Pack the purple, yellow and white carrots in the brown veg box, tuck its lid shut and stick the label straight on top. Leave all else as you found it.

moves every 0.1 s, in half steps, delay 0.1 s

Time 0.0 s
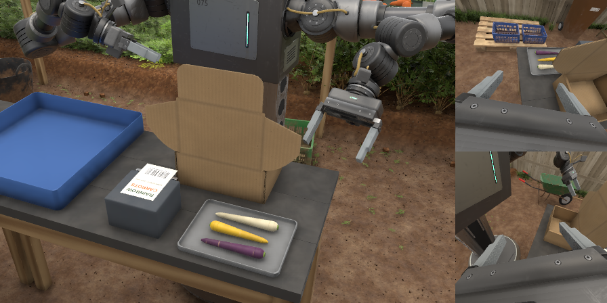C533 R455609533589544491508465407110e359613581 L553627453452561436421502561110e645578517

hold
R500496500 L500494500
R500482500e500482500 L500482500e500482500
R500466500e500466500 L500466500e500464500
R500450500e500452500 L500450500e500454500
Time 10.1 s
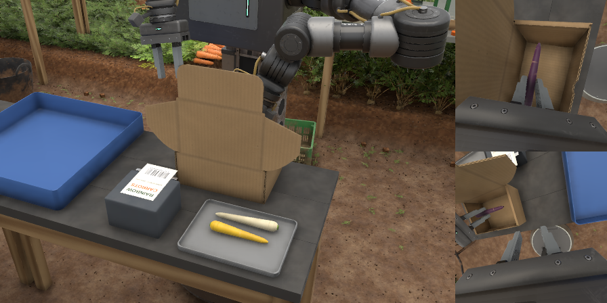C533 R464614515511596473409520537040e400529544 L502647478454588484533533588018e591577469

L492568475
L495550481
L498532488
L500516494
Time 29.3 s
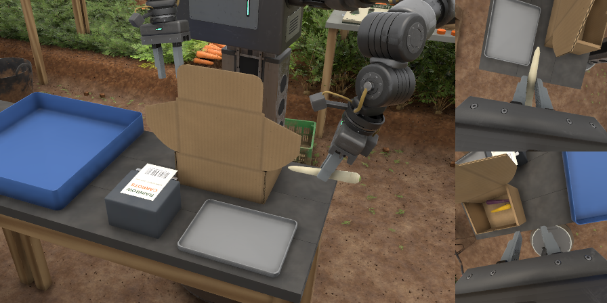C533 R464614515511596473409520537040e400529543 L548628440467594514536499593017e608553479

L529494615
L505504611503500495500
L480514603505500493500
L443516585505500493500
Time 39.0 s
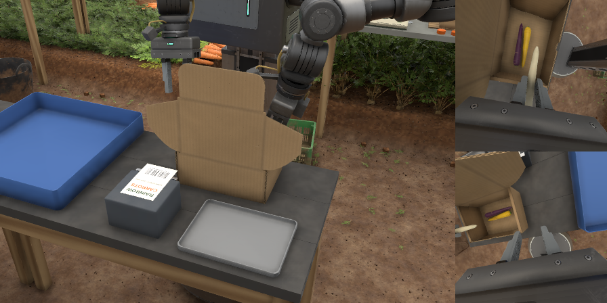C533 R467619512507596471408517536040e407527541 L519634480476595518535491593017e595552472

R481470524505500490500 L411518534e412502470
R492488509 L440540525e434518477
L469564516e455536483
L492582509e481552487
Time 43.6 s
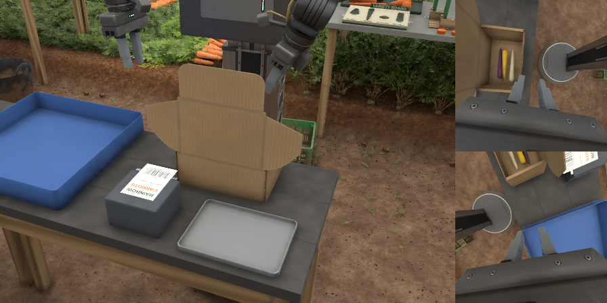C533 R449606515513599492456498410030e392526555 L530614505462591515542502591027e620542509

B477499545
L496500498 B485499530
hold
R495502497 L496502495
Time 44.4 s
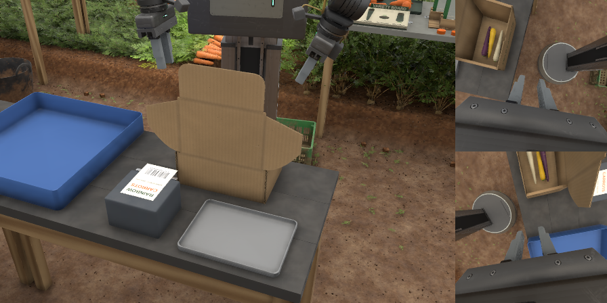C533 R461606516514599493466498406030e399526550 L543615515461591511532502595027e630542525

R503500500
hold
hold
hold
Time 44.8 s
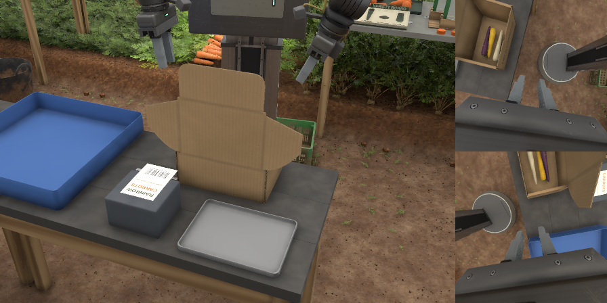C533 R462606516514599493467498406030e399526550 L544614515461591511531502595027e630542525

hold
R500500469 L500488472
R496500430 L497476434
R493500393500502500500 L494462400
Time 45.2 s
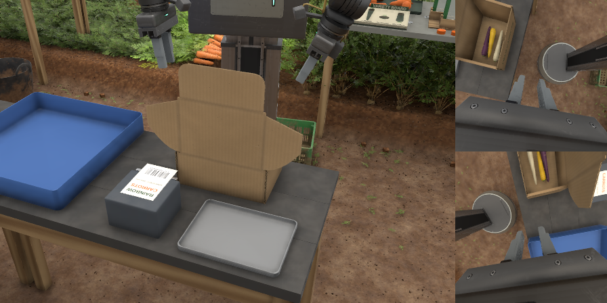C533 R462606513514599493467498406030e401527548 L544613512461591511532502595027e629541524

R494500372 L493458380
R493502365497502500500 L494456372
R494506375 L495466370e426470474
R498524410 L495492370
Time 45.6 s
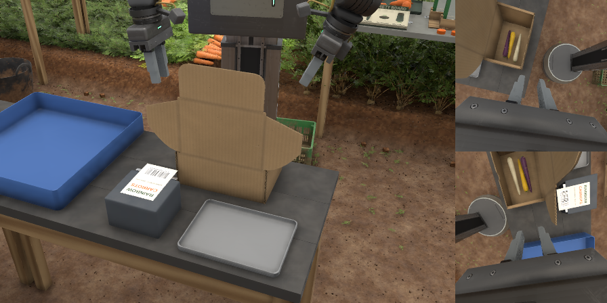C533 R461607488514599493466498406030e414529540 L542605489461591511532502595027e617536520

R503542448 L493520370497500500500
R506552476 L493542370
R507550489 L492552373
R505536496 L489554394497500500500
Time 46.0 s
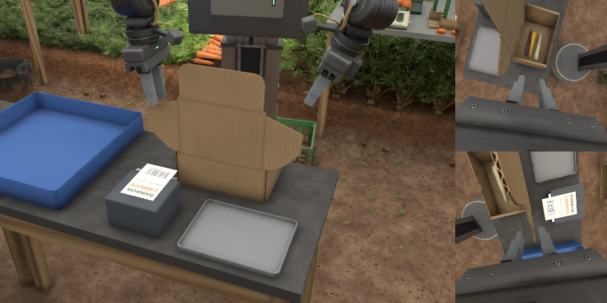C533 R461615478514599493466498406030e418535535 L541609463460591511532502595027e596539512

R502520499498500501500 L484558422
R501506502 L479556460
L480554488
L483546504
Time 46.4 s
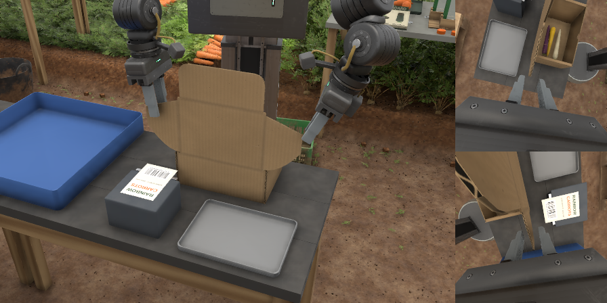C533 R462619478513599492466497406030e418537534 L538620450460591511532503595027e582548507

L487538506
R500500500 L491520502
L496508501
hold
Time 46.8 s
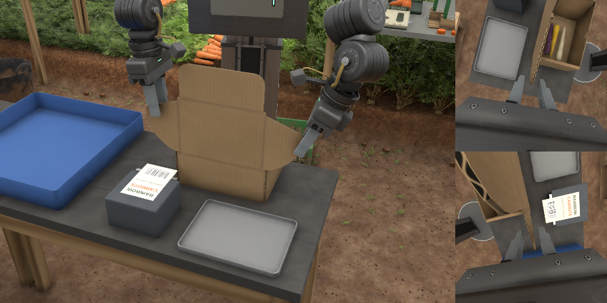C533 R462619478513599492466497406030e418537534 L536626451461591510532503595027e582551507

hold
hold
R500500500500500500494 L501500502500500500494
hold
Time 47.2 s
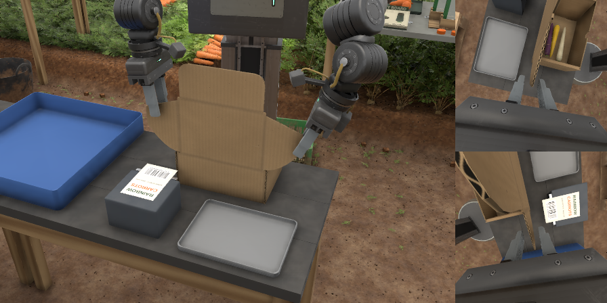C533 R462619478513599492466497406030e418537534 L536626451461591510532503595027e582551507

L500500500
R500500500500500500494 L500500500500500500494
L500500500
R500500500500500500494 L500500500500500500495
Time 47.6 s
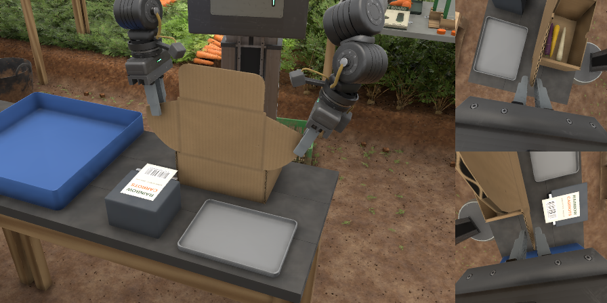C533 R462619478513599492466497406018e418537534 L536626451461591510532503595015e582551507

hold
R500498500500500500496 L500500500500500500497
hold
R500498500500500500497 L500500500500500500497
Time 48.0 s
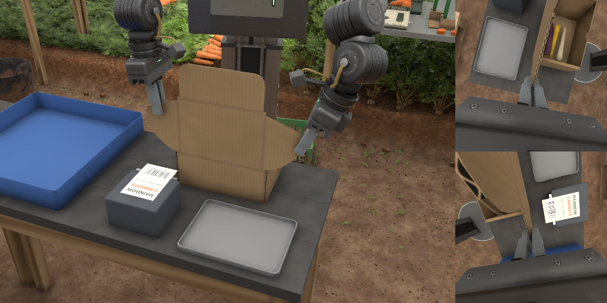C533 R462619478513599492466497406007e418537534 L536626451461591510532503595004e582551507

hold
hold
R500500503500504500500 L501500504500496500500
R502500506499512498497 L502500509500488500500
R505500509499524498500 L503500516500476500504
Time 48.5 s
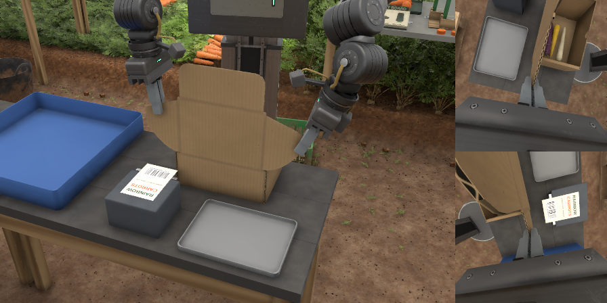C533 R462619478513599492464497407002e418537534 L536626451460591510530503595002e585550507

R508500512499534498500 L504500523500466503500
R509500514499540498504e491498505 L505500527500462503500
R511500517499542498500 L503500529501460504500
R513500515499542498500 L500500528501458504500
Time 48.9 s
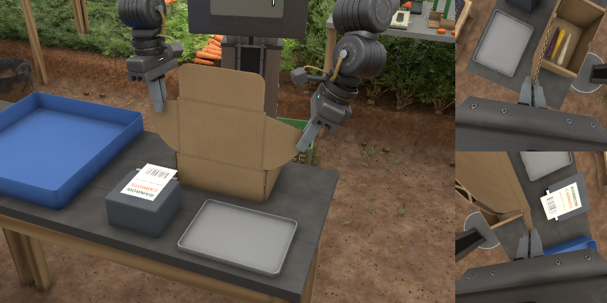C533 R463619480511599488444496418002e416537535 L537626455459591500508504600002e600552509

R512502514499542498500 L496500529500458506500
R513502512499542498500 L493500529498458504500
R516502513499542498500 L493500529498458504500
R516502513499542498500 L492502528500458506500
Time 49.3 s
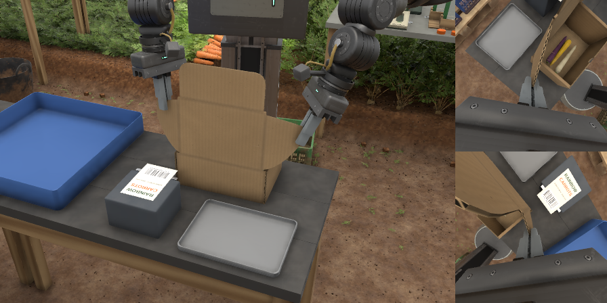C533 R465619483508598484422496437002e416538535 L536626461459590487479505598002e611555512

R517502511496542498500e514488498 L489502527500458506500
R517502511496542498500e520482499 L488502529498458504500
R519502510496542498500e523486496 L486502527498460504500
R518502509497542497500e522494495 L485502526498460504500
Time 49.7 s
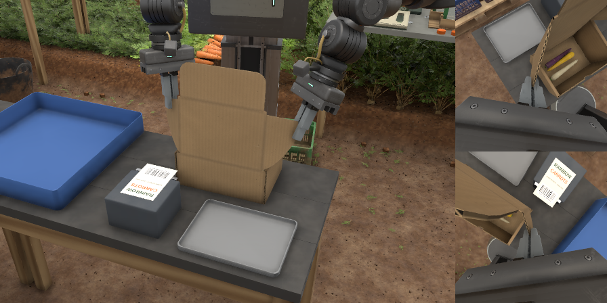C533 R468619485504598479408495462002e419536534 L535627466463589474451505587002e614557512

R519504507497542497500e523496493 L482504523498460504500
R518504506496542498500e530486495 L481504524498458504500
R518504506495542497500e533486496 L480504522498458507500
R519502504495540497500e532492494 L480504522497460505500
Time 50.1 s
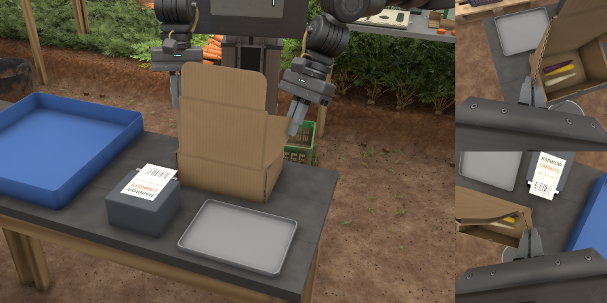C533 R472620487498597476401496490002e424533533 L531627471469588463428504570002e610557511

R519502504495540497500e536488496 L477504519497460505500
R518504503493542498500e540484498 L476504518498460507500
R517504501493542498500e539488496 L476504515498458507500e439484486
R518504500492540496500 L479506515495462507500e437470490
